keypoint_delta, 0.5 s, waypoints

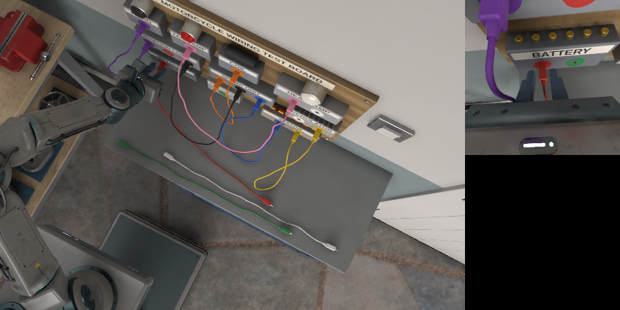R -207 1211 432, 36 67 65, 88 -1 -47, 23. Base. Camera 1335, 0 99 16, 100 0 0

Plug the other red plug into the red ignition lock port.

R404491375564498471543498445 B500500500
